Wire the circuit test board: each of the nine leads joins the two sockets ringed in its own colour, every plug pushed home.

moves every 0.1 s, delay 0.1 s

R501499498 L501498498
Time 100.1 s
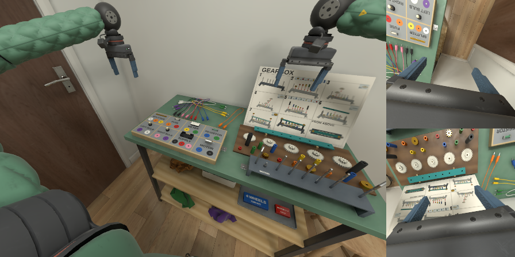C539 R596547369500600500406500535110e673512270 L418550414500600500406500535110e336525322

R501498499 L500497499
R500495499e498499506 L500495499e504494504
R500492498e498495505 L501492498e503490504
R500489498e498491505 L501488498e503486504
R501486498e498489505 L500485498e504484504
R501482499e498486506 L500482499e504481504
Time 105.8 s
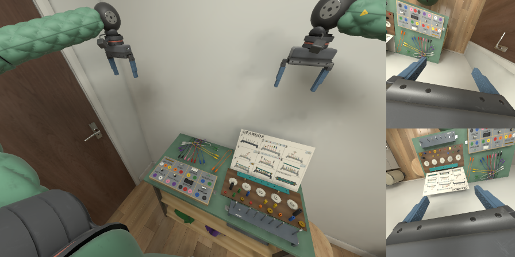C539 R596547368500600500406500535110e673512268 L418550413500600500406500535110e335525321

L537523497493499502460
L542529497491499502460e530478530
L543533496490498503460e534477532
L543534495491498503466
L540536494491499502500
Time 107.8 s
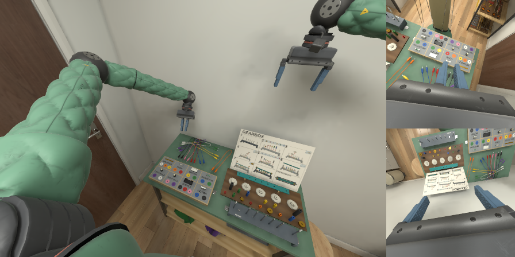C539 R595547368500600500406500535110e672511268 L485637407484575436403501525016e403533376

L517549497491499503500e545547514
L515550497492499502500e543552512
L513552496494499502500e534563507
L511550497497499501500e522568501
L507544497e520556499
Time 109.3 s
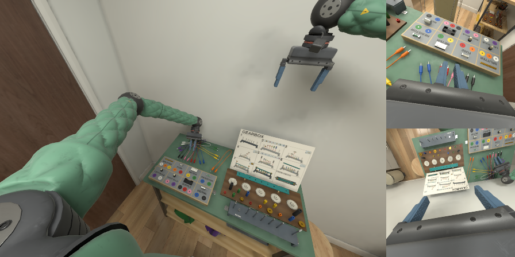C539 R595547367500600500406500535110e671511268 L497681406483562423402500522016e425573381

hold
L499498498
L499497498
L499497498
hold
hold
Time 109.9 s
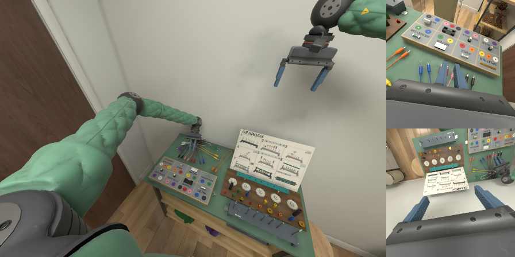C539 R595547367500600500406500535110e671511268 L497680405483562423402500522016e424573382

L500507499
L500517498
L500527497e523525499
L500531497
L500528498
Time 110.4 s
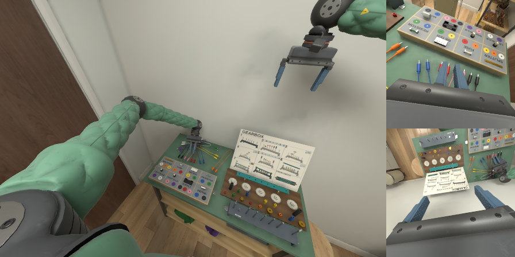C539 R595547367500600500406500535110e672511268 L497689405483562423402500522016e427577381

L500521498
L499510498
hold
L499498499
hold
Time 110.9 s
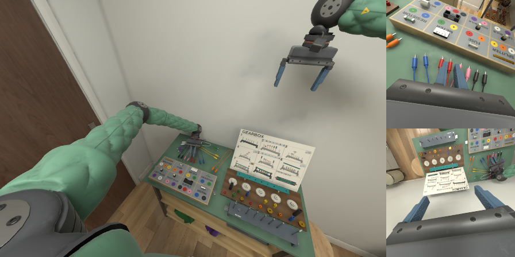C539 R595547367500600500406500535110e671511267 L497697405483562423402500522016e430584380

hold
hold
hold
L499502496500501500500
L497506493
L497509493500501500500
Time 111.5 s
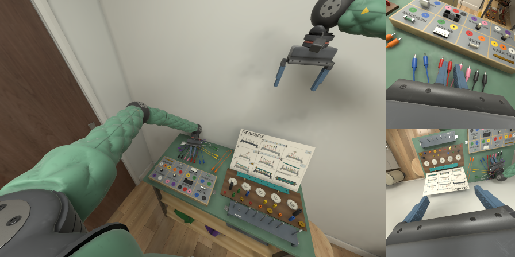C539 R595547367500600500406500535110e671511268 L497698404483562423403500522016e430584380

L497510494e517513499
L498510495e518513499
L499507497e516515499
L500503498
L500499499500500500500
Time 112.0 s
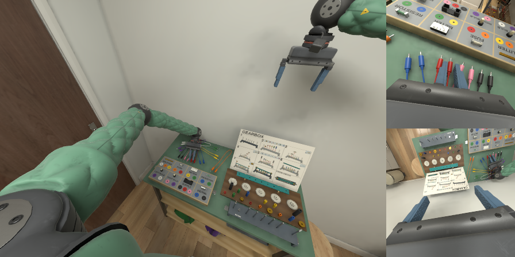C539 R595547367500600500406500535110e671511268 L496704402482561423403500523016e432587380

hold
L500498499500500500484
hold
hold
hold
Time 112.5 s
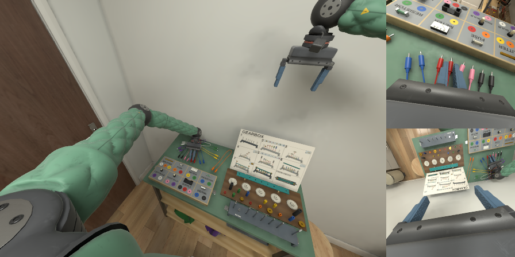C539 R595547367500600500406500535110e671511268 L496704402482561423403500523011e432587380

hold
hold
L500488503502501500500
L501477507505501499500
L502471507510501497500
L500470504514501495500e482471503
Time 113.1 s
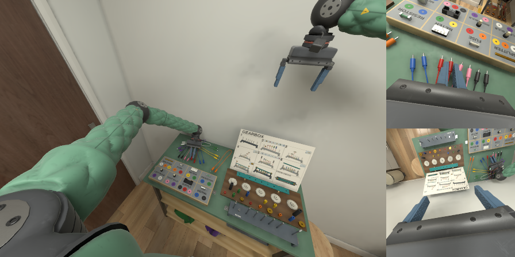C539 R595547367500600500406500535110e671511267 L497698404482566427403500524011e430583380

L499469502516501494500e479468502
L499468501517501494500e477468500
L498469499517502494500e477470498
L497469497517502494500
L496470493516501494500
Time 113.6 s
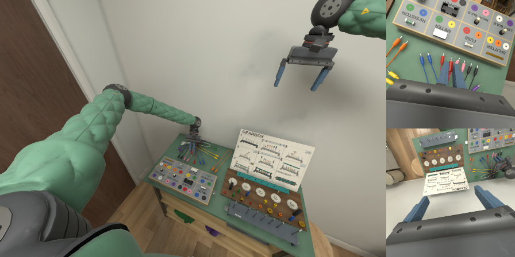C539 R595547367500600500406500535110e672511268 L497682405488587452404502528011e413563380

L494470490517501494500e468483491
L491473487517502494500e464493488
L489476483517502494500
L487481479517501494500
L486485476517501495500
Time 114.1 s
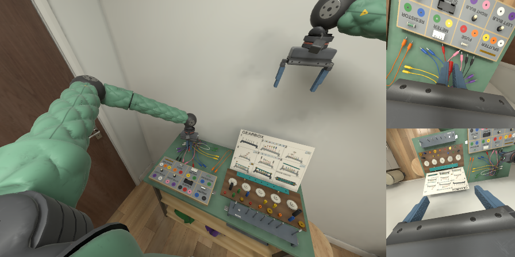C539 R595548367500600500406500535110e672512268 L493669399498598482405504531011e391552373

L486489474517502494500e465506482
L486494474516502494500e466516481
L485499474516502495500
L486502475517502495500
L486508475517501494500
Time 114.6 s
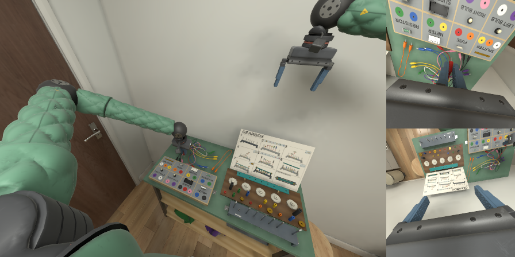C539 R595547368500600500406500535110e672512268 L485665386508599514407503536011e370552362

L487513476517501494500
L489518480517502494500
L492523483518502494500e491527491
L495527489518502494500e498529495
L497529494517502494500e501530497
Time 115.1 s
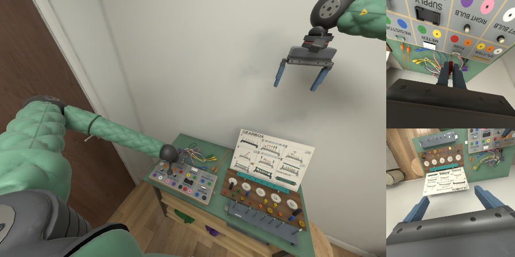C539 R596547368500600500406500535110e672512269 L479675375520588544408501539011e359563353

L499528496512501496500
L500526498506501498500
L500518499
L500511499
L500504499
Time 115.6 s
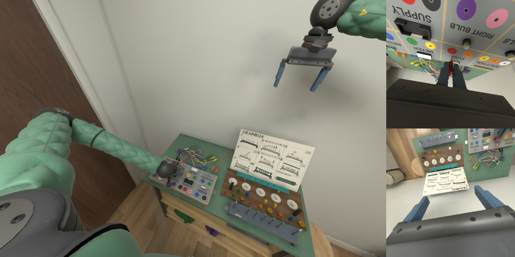C539 R596547368500600500406500535110e672512269 L478689374525579556409500541011e359576351

L501502498
L501500498
hold
L500499499e502503501
Le502505500
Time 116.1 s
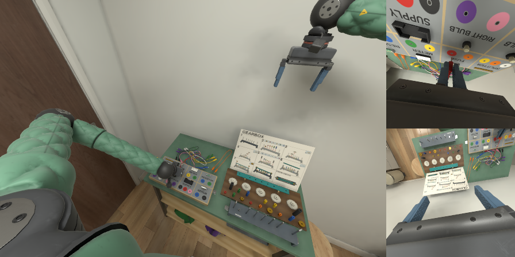C539 R596547368500600500406500535110e672512269 L478690374525579556409500541011e360577351

L500499499501500500500
hold
hold
hold
hold
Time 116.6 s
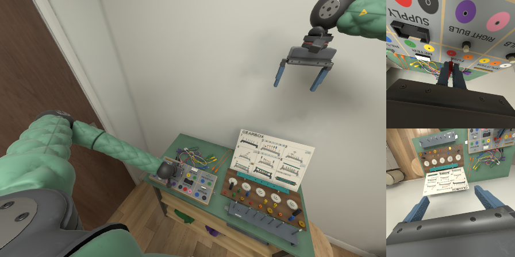C539 R596547368500600500406500535110e672512269 L478690374525579556409500541011e359578350

L501498498
L502498498
hold
hold
hold
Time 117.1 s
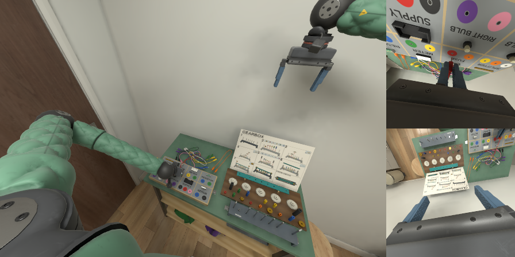C539 R596547368500600500406500535110e672512269 L479690374525579556409500541011e359579351

L501501497
L501504496
L501504496
L501502498
L500503499
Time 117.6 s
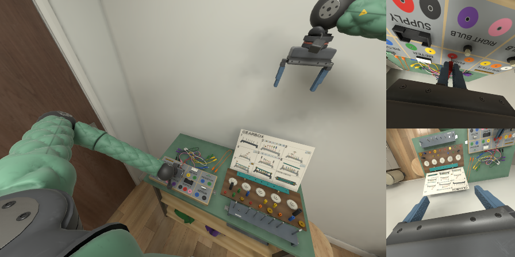C539 R596547368500600500406500535110e672512269 L479692373525579556409500541011e360580351

L500505499
L500507498
L500510498e509505506
L500513498e510505507
L500514498
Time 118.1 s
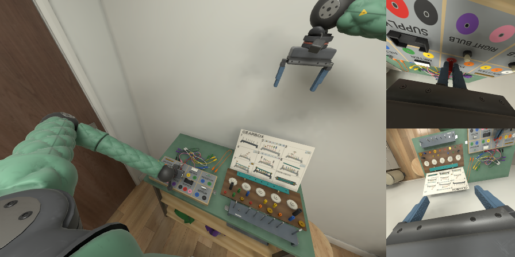C539 R596547368500600500406500535110e672512269 L479695374525578557409500541011e361582352

L500514498
hold
hold
hold
hold
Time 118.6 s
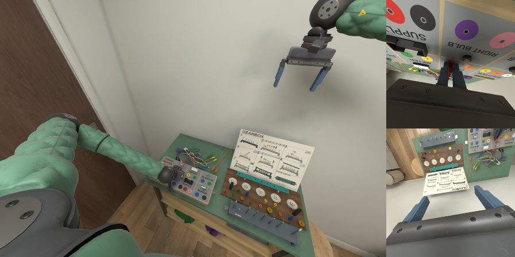C539 R596547369500600500406500535110e672512270 L479697374525578558409500541011e362583352

hold
hold
hold
L500503498
L500500498498500501510
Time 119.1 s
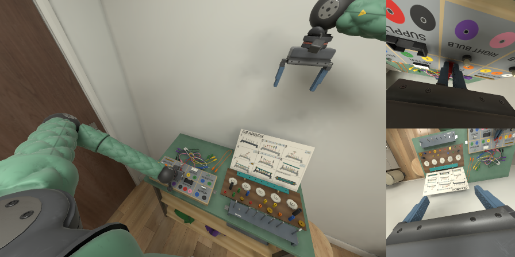C539 R596547369500600500406500535110e672512270 L479697374525578558409500540011e362583352

L500500498498500501505
hold
hold
L500495497
L499486494
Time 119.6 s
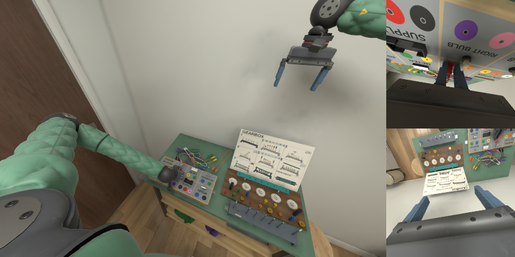C539 R595547368500600500406500535110e672511269 L479698373525579556409500541016e362582352

L497477490498498499500
L498470491491490495500e492485496
L501468494484482490500e493480498
L507467498480478488500e496481500
L512469502479477488500
